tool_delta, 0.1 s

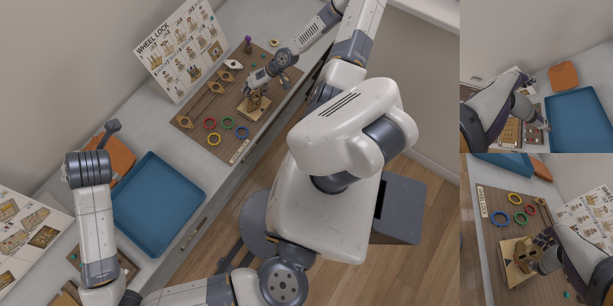R 81 938 597, 1 100 0, -99 1 -15, 39, tips 15 21 124, 21 75 125, 4 76 125, -13 69 122, -27 72 109. L -371 637 180, 0 100 0, 94 0 -35, 96, tips 15 12 123, 21 -106 124, 4 -106 125, -13 -107 122, -28 -104 102. Base. Camera 1880, -3 94 33, 100 3 0

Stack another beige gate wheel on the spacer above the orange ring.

R500500519500500500486t501507499i500496499m500497499r500501500l500500500 L500500500
